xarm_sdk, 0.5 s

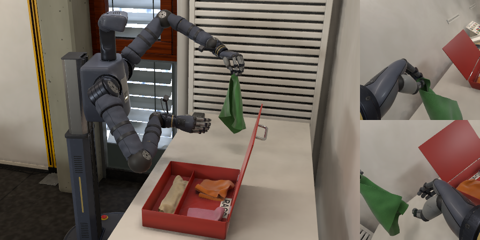R 499 -79 1013, 82 54 -21, 57 -80 18, 40, tips 15 19 124, 21 74 125, 4 74 125, -13 75 122, -28 77 109. L 638 35 1206, 30 -48 -82, -58 59 -56, 0, tips 15 -43 123, 20 -54 126, 4 -53 125, -12 -47 122, -27 -50 109. Base. Camera 482 -1881 1747, -5 92 -38, 100 6 0
right.set_servo_cartesian([498.5, -78.8, 1013.3, 140.3, -73.9, 74.2])
right.set_gripper_position(353)
right.move_thumb(14.8, 19.2, 124.2)
right.move_index(21.0, 74.0, 125.2)
right.move_middle(4.0, 74.2, 125.2)
right.move_ring(-12.8, 74.8, 121.9)
right.move_little(-27.9, 76.7, 109.4)
left.set_servo_cartesian([638.1, 34.8, 1206.0, -145.9, -6.1, -139.6])
left.set_gripper_position(0)
left.move_thumb(14.7, -42.6, 122.9)
left.move_index(20.5, -53.9, 125.9)
left.move_middle(3.9, -52.8, 124.9)
left.move_ring(-12.4, -47.0, 121.8)
left.move_little(-27.4, -49.6, 109.2)
base.move(0.0, 0.0, 0.0)

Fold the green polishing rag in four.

right.set_servo_cartesian([496.3, -78.2, 1018.8, 141.3, -75.1, 76.9])
right.set_gripper_position(351)
right.move_thumb(14.9, 19.1, 124.2)
right.move_little(-27.8, 76.8, 109.4)
left.set_servo_cartesian([631.1, 31.2, 1204.5, -145.9, -6.0, -154.2])
left.move_thumb(16.8, -56.9, 117.2)
left.move_index(19.7, -41.3, 120.8)
left.move_middle(4.3, -48.6, 122.9)
left.move_little(-27.3, -49.2, 109.2)
